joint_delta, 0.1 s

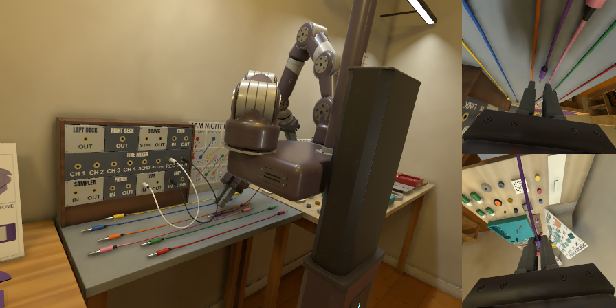R joints 13 16 18 126 100 -39 -31, 344 -399 299, 1 -64 -77, 100 1 0, 12. L joints -48 73 11 79 147 -53 -14, 348 12 55, 1 63 -77, -100 1 0, 18. Torso joints 828. Base. Camera -372 647 456, 72 -66 -21, -65 -75 12

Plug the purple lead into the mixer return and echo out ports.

R500500500500500500500488 L499510502494498504504500 B500500500
